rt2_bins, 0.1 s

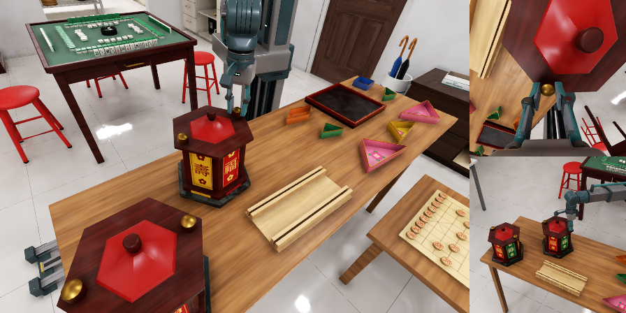R 333 644 222, 0 0 -100, 77 -64 0, 26. Base. Camera 574 1157 577, -31 -65 -69, -92 39 5

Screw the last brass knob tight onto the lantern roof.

0 128 128 128 129 129 85 255 128 128 128
